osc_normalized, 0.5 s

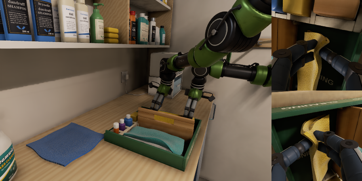R 376 -158 70, 10 46 -88, 1 89 46, 2, tips 0 -15 144, 12 2 145, -12 5 146. L 540 -167 69, 19 46 -87, 4 -89 -46, 2, tips 0 12 144, 12 -6 147, -12 -8 145. Base. Camera 292 553 386, 43 -86 -27, -89 -45 2

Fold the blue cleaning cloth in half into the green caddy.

[0.000, -0.001, 0.014, -0.012, 0.002, -0.014, 0.07, 0.000, -0.127, 0.010, 0.000, 0.169, 0.000, 0.000, 0.158, -0.001, 0.003, -0.003, 0.015, -0.023, -0.007, 0.000, 0.07, 0.000, 0.139, 0.010, 0.000, -0.161, -0.001, 0.000, -0.132, 0.006, 0.000, 0.000, 0.000]
